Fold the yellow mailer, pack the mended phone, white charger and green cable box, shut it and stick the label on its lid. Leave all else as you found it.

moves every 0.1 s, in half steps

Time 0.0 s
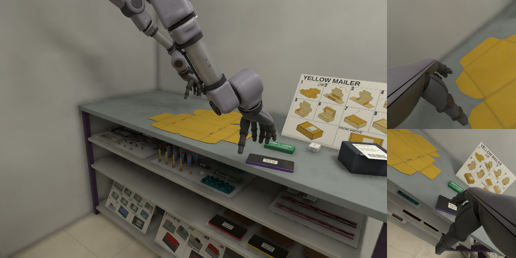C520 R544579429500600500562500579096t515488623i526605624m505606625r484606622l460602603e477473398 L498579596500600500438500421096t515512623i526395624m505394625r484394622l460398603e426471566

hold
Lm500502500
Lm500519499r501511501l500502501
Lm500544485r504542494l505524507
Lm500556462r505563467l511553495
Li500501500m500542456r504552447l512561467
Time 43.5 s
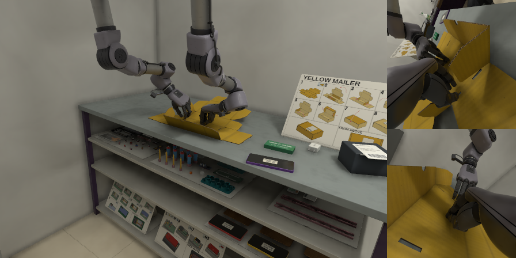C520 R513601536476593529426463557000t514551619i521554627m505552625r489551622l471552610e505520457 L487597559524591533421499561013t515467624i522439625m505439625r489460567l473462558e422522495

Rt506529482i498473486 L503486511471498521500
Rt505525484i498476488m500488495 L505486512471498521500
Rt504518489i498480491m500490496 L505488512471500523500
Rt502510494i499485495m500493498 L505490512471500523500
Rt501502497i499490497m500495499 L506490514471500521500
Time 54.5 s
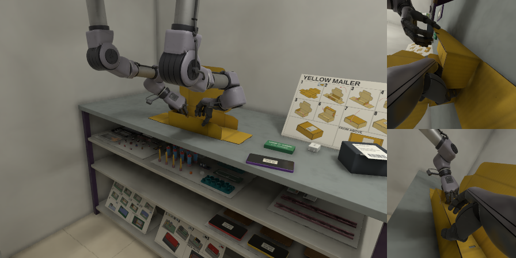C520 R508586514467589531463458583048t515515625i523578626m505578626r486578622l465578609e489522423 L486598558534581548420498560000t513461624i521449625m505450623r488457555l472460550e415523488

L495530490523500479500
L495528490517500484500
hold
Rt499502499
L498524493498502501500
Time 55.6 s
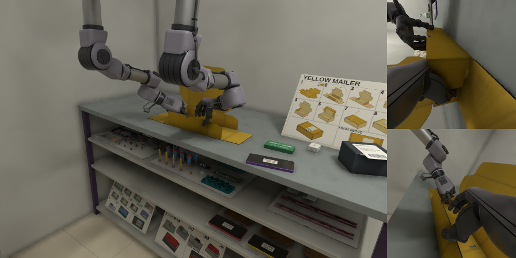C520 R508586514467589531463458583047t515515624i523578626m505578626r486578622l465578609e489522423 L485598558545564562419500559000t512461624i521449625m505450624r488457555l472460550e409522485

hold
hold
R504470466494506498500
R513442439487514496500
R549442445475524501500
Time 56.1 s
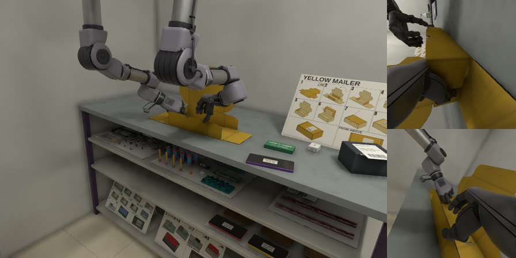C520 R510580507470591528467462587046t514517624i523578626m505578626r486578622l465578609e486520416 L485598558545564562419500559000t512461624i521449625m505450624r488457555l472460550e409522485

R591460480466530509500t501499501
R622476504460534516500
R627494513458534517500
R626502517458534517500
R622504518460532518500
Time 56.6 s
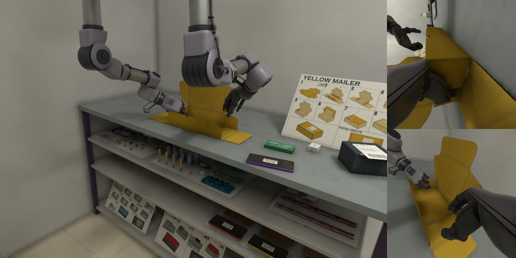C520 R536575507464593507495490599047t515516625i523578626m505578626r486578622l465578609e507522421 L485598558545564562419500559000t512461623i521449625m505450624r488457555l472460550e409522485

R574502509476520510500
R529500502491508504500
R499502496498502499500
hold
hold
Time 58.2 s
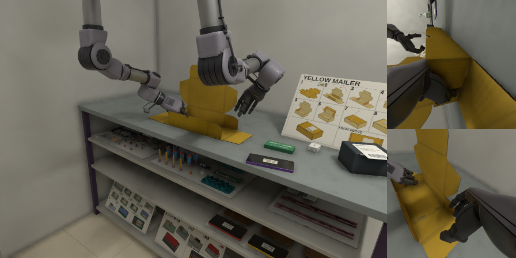C520 R549575509459591498508505600054t515505625i524591627m505559613r488563615l467569608e515522426 L485598558545564562419500559000t512461623i521449625m505450624r488457555l472460550e409522485

Rt500478498i502519498m500479461r502470452l507461461
Rm500491473r501484462l504477455
Rm500499487r500496480
Rm500499493r500499493l500500489
Rr500501495l500500496
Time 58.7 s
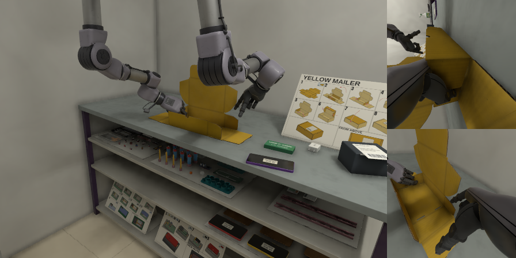C520 R549575509459591498508505600072t515488623i526605625m505544576r489539569l473537561e515522426 L485598558545564562419500559000t512461623i521449625m505450624r488457555l472460550e409522485

Rl500500498
hold
R502502499498500501500t500507501i500495501
R514512508495506505500t500510501i499492501
R528520518491510508500t500512501i499490501
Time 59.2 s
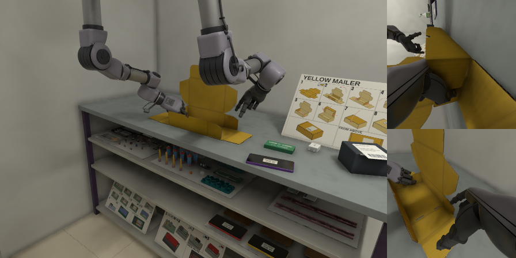C520 R550577510457590497510508599061t515495624i525598626m505543575r489540566l473537559e516522427 L485598558545564562419500559000t512461623i521449625m505450624r488457555l472460550e409522485

R535524523490512507500t500511499i499490500
R533526522488512507500t500511494i499490496
R524530524490510505500t500511490i499489492
R518532524491508504500t500505493i500492491
R508538523493504504500t500504493i500496493
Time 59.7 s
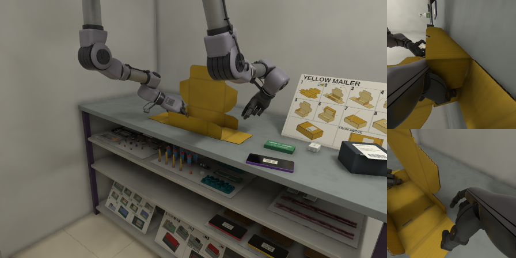C520 R557584517451587493518518597037t515510616i524582617m505543575r489540566l473537559e522520440 L485598558545564562419500559000t512461623i521449625m505450624r488457555l472460550e409522485

R498538522493502502500t500503496i500497495
R485534523t500508499i499494500m500500498r500500499l500500499
R477530523t500501498i500499498m500500499r500500499l500500501
R467524520t500503499i500497499l500501500
R462516510t500508498i499492497m500500498r500500497l500501498
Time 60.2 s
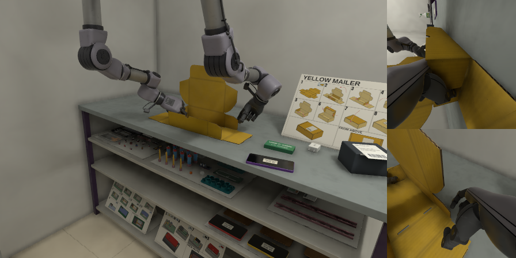C520 R551592523450586491518520596030t515516612i524578614m505543573r489540565l473538559e520519450 L485598558545564562419500559000t512461623i521449625m505450624r488457555l472460550e409522485

R460508487505496495500t500498499i500501498m500500501r500500501l500501500
R460504464513492491500l500499501
R453506460520490487500i501507500r500500502
R450506471525488486500
R448504485527488487500i500502500
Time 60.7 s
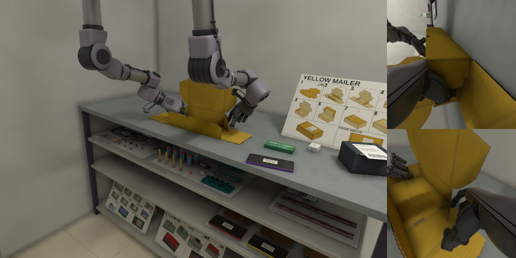C520 R540593517459591502511503599034t515513611i524581613m505543574r489540566l473537560e508523438 L485598558545564562419500559000t512461624i521449625m505450624r488457555l472460550e409522485

R451504498529488487500
R454506510530490490500
R455508520532492490500i500499500
R453510532531490492500
R453514547531490494500i501506502
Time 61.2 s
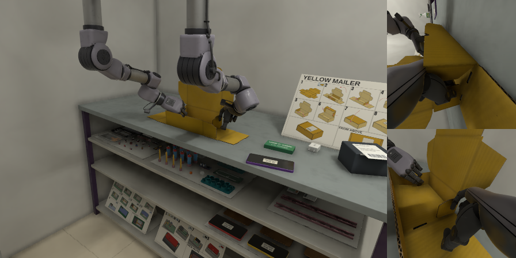C520 R531595522467591525503474597030t515513611i523573611m505543574r489540566l473537560e500523431 L486598558545563563419500559000t512461624i521448625m505451624r488457555l472460550e409522486

R467510559529490494500i501509502
R473508557522492496500i501512502 L496526486
R476506539513494498500i501515502
R492502514i501511501
L497528480
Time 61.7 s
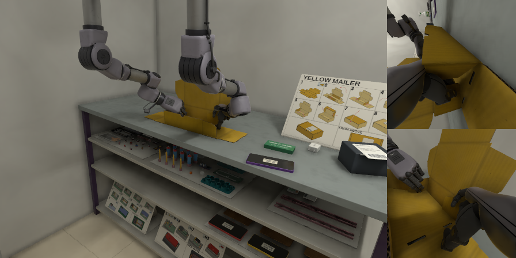C520 R526596532468587537499461592035t515513611i524583613m505543574r489540566l473537560e501523438 L485598559545563564419500558000t513461623i521446626m505451624r488457555l472460550e409522486

hold
Ri500502500
R502492494i500501500
R501458488i500500499
R499430473i500499500
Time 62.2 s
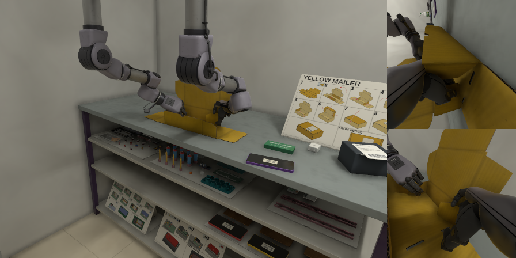C520 R527590531468587537498461592036t515513611i524584613m505543574r489540566l473537560e500523436 L485598559545563563419500558000t513460623i521446626m505451624r488457555l472460550e409522486

R494434448499496496500i500497500
R490450426498494491500i500496500
R488468409499492489500
R486482404499490489500
R484498402499492489500i500499500 L497528480
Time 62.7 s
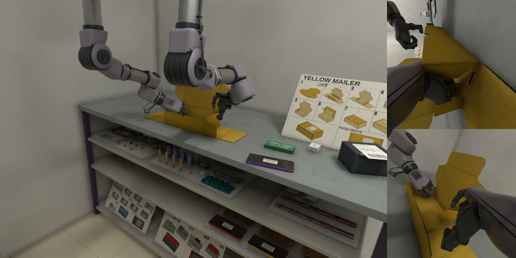C520 R524579512474590535489462592034t515513611i524580612m505543574r489540566l473537560e493521416 L485598559545563563419500558000t513460623i521446626m505451624r488457555l472460550e409522486

R479516413498492491500
R476546445
R484564483499496498500
R507544519501490498500
R527516543501482496500
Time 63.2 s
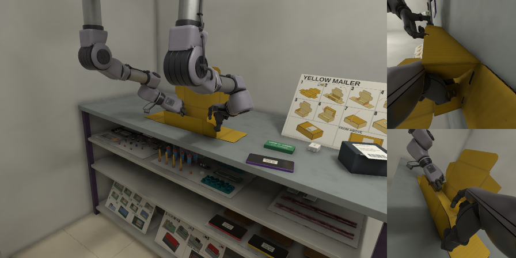C520 R522589507476591533481462590033t515513611i524580613m505543574r489540566l473537560e494520411 L485598559545563563419500558000t513460623i521446626m505451624r488457555l472460550e409522486

R523502559499476496500
R503500563499476496500
R479500560498476493500
R460502551498476491500
R445502540498476491500
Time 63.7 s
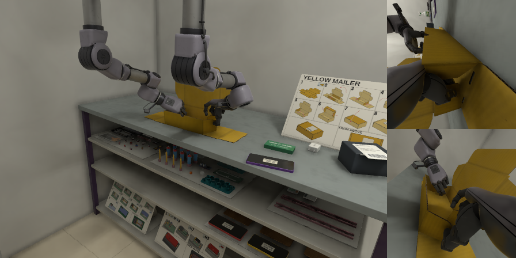C520 R518590523475593528459464584034t515513611i524580613m505543574r489540566l473537560e496523431 L485598559545563564419500558000t513460623i521446626m505451624r488457555l472460550e409522486

R436502521498478493500
R429500502499482498500t500501500
R435500488498488499500
R463502485498494499500t501501500
R490494491
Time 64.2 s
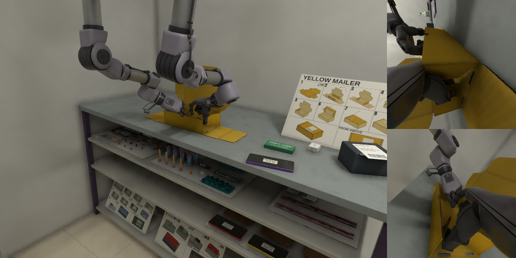C520 R504589524474594524448466578033t514513611i524580613m505543574r489540566l473537560e485522438 L485598559545563563419500558000t513460623i521446626m505451624r488457555l472460550e409522486

R520458495
R541432493501500498500t502500500
R571448479500502494500
R593480466500502492500
R602502456500502492500t499500500
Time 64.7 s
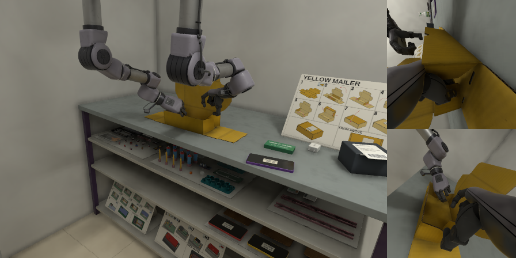C520 R521579520479595524447468578033t516513611i524580613m505543574r489540566l473537560e493523433 L485598559545563563419500558000t513460623i521446626m505451624r488457555l472460550e409522486

R602512454498504491500t499500500
R595526450493508496500
R590538447489510501500
R590544447487512502500
R583552449485512502500
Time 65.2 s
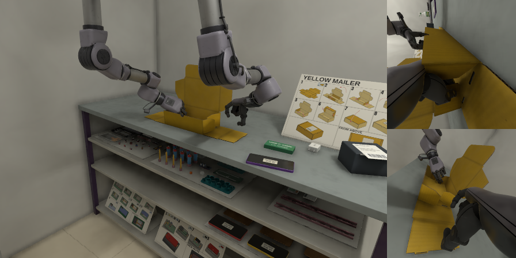C520 R546587509481597518453475585033t515513611i524580613m505543574r489540566l473537560e515521425 L485598559545563563419500558000t513460623i521446626m505451624r488457555l472460550e409522486

R564568458487510502500
R541574472491506502500
R519554485
R505528491
R498516493
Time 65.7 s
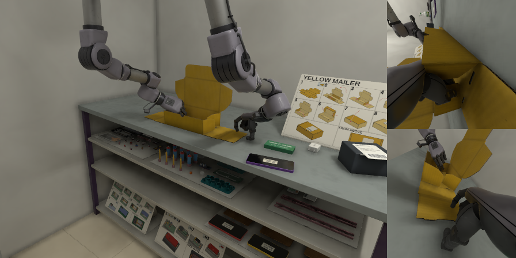C520 R554601505481597514457479588033t515513611i524580613m505543574r489540566l473537560e524520431 L485598559545563563419500558000t513460623i521446626m505451624r488457555l472460550e409522486

R500512494
hold
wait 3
R500502492
R501502490
hold
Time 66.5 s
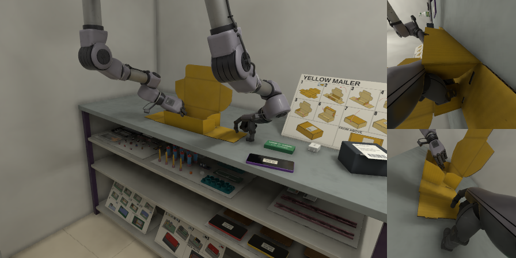C520 R554602504481597514457479588033t515513611i524580613m505543574r489540566l473537560e524520431 L485598559545563563419500558000t513460623i521446626m505451624r488457555l472460550e409522486

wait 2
Lt507466482i498522490m500513491
L497530480t505473488i499518493m500509494
L497532480t505478491i499516494m500507495
Lt504481493i499514495m500506496
L497532482t504483494i499513495m500505497
Lt504484494i499512495m500504497
Lt505485496i499512496m500504498
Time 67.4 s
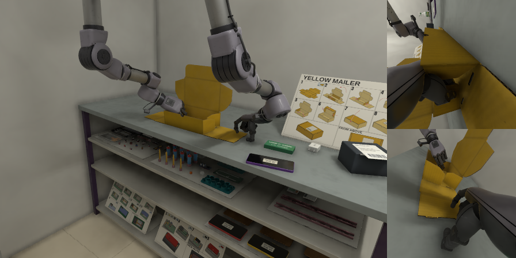C520 R554602504481597514457479588033t515513611i524580613m505543574r489540566l473537560e524520431 L485599559545564563419500558000t511462624i521445626m505450624r488457555l472460550e409522486

Lt505486496i499511496m500503498
L497530482t505486496
Lt504486496
Lt504486496i499509497
L494532484m500502499
hold
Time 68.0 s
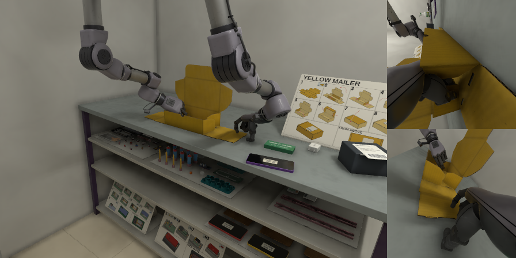C520 R554602504481597514457479588033t515513611i524580613m505543574r489540566l473537560e524520431 L486599559545564563419500558000t512464624i521446626m505450624r488457555l472460550e409522486

Lt504487496
hold
R497478495502500499500
R492440500505498495500
R480420513513490485500
R462424531527482470500
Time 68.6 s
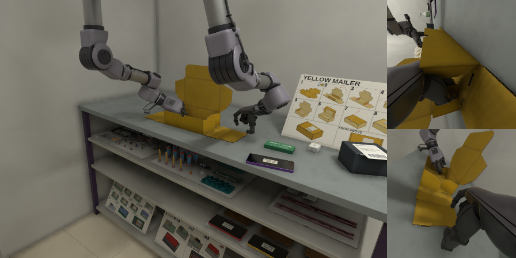C520 R553591506486597518453477585033t515513611i524580613m505543574r489540566l473537560e521520425 L486599559545564563419500558000t512464624i521447626m505451624r488457555l472460550e409523486

R446442545533478464500
R437454553533478464500
R432470562530480467500
R429490561522486475500
R423504565516492480500
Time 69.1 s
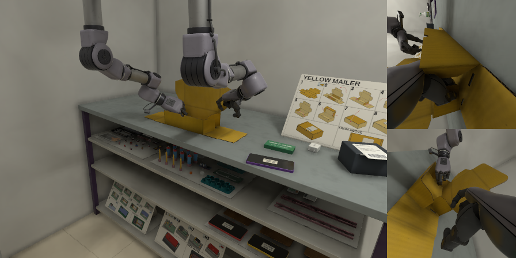C520 R537580522509589544431473568033t515513611i524580613m505543574r489540566l473537560e501523427 L486599559545564563419500558000t512464624i521447626m505451624r488457555l472460550e409523486

R426514564513494483500
R440538551510494486500
R464570531505496491500
R490572505
R505542489500500500500
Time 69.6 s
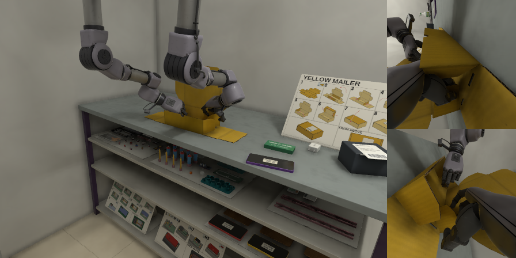C520 R525592535516584551426476563033t515513611i524580613m505543574r489540566l473537560e491523439 L486599559545564563419500558000t512464624i521447626m505451624r488457555l472460550e409523486

R515518477
R518508474
R518506474
R518506472i500495499
R517504476i499492499
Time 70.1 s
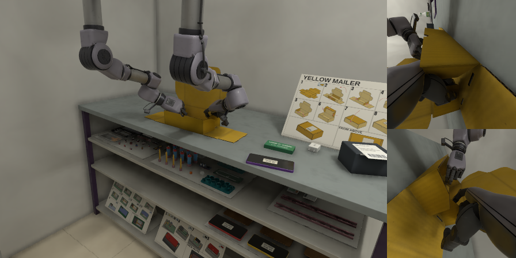C520 R529594531516584552426475563037t515513611i524587613m505543574r489540566l473537560e495523436 L486599559545564563419500558000t512464624i521447626m505451624r488457555l472460550e410522486

Ri499490499
R508502488i499488499
Ri499487498
Ri499488498
Ri499489498
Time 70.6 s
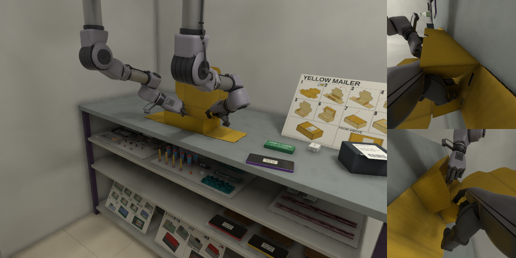C520 R530594530516584552426475563034t515513611i524581612m505543574r489540566l473537560e496523435 L486599559545564563419500558000t512464624i521447626m505451624r488457555l472460550e410523486

Ri499490498
hold
hold
Ri499493499
R507502491
R509502490
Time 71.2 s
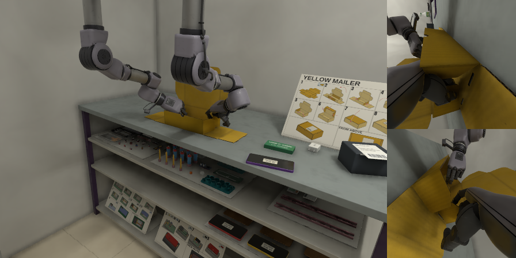C520 R530594530516584552426475563032t515513611i524578611m505543574r489540566l473537560e496523435 L486599559545564563419500558000t512464624i521447626m505451624r488457555l472460550e410523486

R512502487i499494500
R515502485
R515502485i500495500
R513502485
R512502487
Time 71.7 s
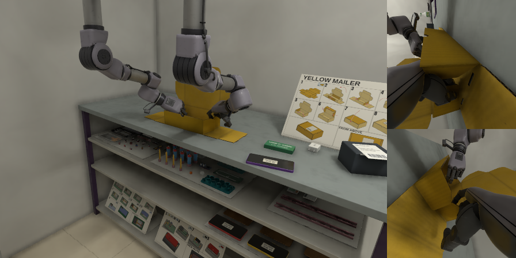C520 R531594528516584552426475563034t515513611i524581613m505543574r489540566l473537560e497523434 L486599559545564562419500558000t512464624i521446626m505451624r488457555l472460550e410523486

R512502489
hold
hold
R504500495i499490498
R498498499i499489498
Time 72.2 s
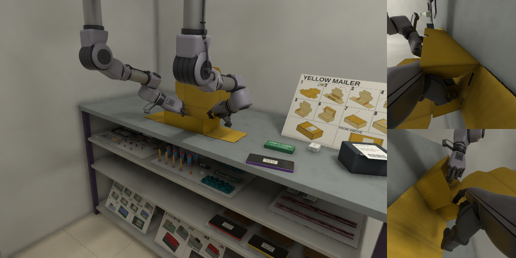C520 R532594528516584552426475563034t515513611i524582613m505543574r489540566l473537560e497523434 L486599559545564562419500558000t512464624i521446626m505451624r488457555l472460550e410523486

R493496502
R494488500i499491498
R503458488494504507500
R519432470487508515500i500496498
R547448445478516527500i500497498
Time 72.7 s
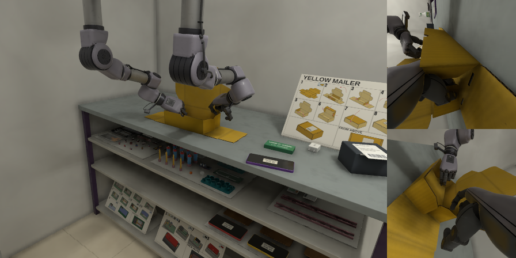C520 R532586527514587548429475566030t515513611i523572611m505543574r489540566l473537560e495523432 L486599559545564562419500558000t512464624i521447626m505451624r488457555l472460550e410523486

R566484427468520541500i500504501
R573516427462522545500i501507502
R570538430462522545500
R549566445469518535500i500504501
R529580463478514525500i500502500
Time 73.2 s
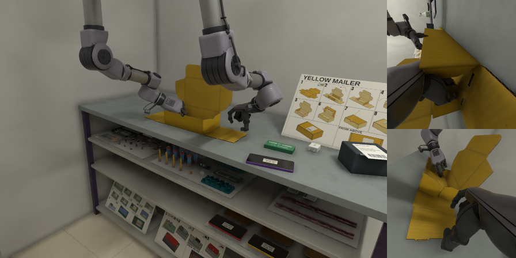C520 R548592510486597518452477585033t515513611i524579612m505543574r489540566l473537560e517521428 L486599559545564563419500558001t512465624i521447626m505451623r488457555l472460550e409523486

R509560482488508513500
R503530488
R498514493
R498514493
hold
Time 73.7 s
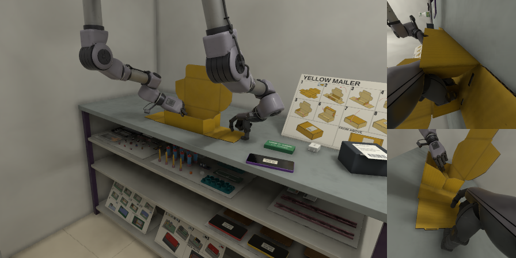C520 R549602508481597514457479588033t515513611i524580612m505543574r489540566l473537560e520521433 L486599559545564563419500558001t512464624i521447626m505451623r488457555l472460550e409523486

R499504496
R497502495
hold
hold
R500504494
R497506495
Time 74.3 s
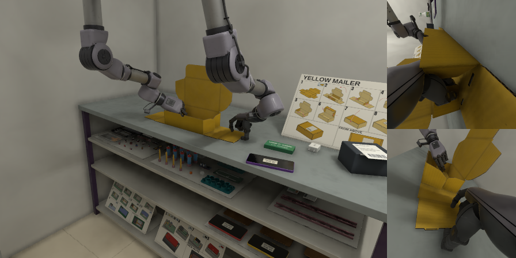C520 R549602508481597514457479588033t515513611i524580612m505543574r489540566l473537560e520521433 L486599559545564563419500558001t512465624i521447626m505451623r488457555l472460550e409523486

R495506496
R492504500
R489506501
R487506501
R487504501
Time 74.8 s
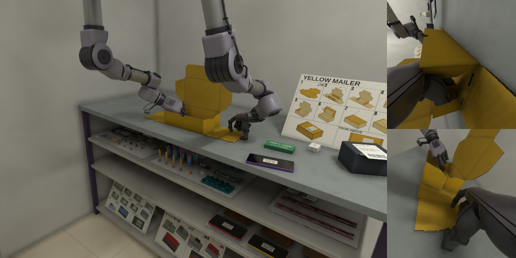C520 R548602509482597514457480588033t515513611i524580612m505543574r489540566l473537560e519521434 L486599559545564563419500558001t512465624i521447626m505451623r488457555l472460550e409522486

R487504502
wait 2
R488506499t502502500
Rt502503500
R490506499503500503500
R490502497516500509500
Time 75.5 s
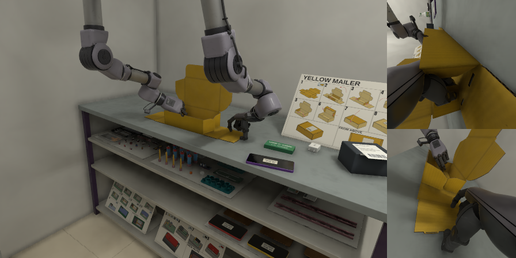C520 R548602509482597514456480587035t514512611i524580612m505543574r489540566l473537560e519521434 L486599559545564563419500558001t512465624i521447626m505451623r488457555l472460550e409523486

R491498493529500516500
R491494493534500520500t502504500
R491490495534500518500
R491486495531502517500t503504500
R490484497523502513500
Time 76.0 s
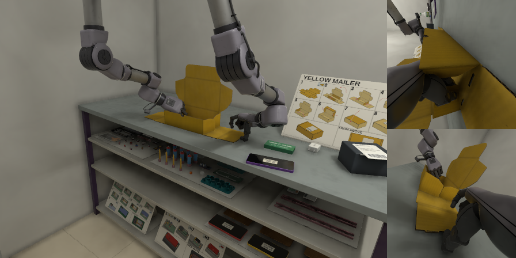C520 R548599508469588537460453579035t514511612i524580612m505543574r489540566l473537560e528519431 L486599559545564563419500558001t512465624i521448626m505451623r488457555l472460550e409523486

R490478499t504505499
R489474501t504506499
R491474502
R492476500t503506499
R492484500
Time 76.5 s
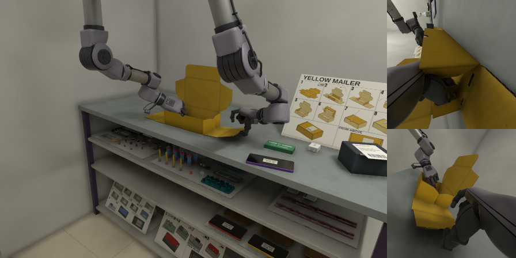C520 R548592509467585542461448576032t517514611i524580612m505543574r489540566l473537560e527518426 L486599559545564563419500558001t512465624i521447626m505451623r488457555l472460550e409523486

R495494496501500502500
hold
hold
R484476506t501502500
R471448515501502502500
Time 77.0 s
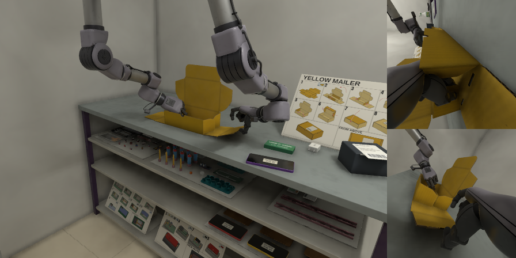C520 R547591509467584542462447576032t517515611i524580612m505543574r489540566l473537560e526519424 L486599559545564563419500558001t512465624i521447626m505451623r488457555l472460550e409523486

R463440521t500502500
R457444525
R452450530
R449456531t500502500
R445464534
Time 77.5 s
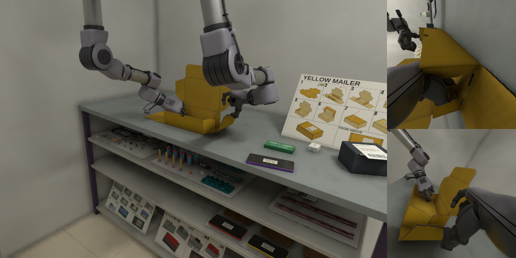C520 R536575517467584543462447576032t516514611i524580612m505543574r489540566l473537560e516521420 L486599559545564563419500558001t512465624i521447626m505451623r488457555l472460550e409523486

R444472536500500500500t500501500
R441480537
R447486533
R497500497499502498500
R550512456498504493500t500500501
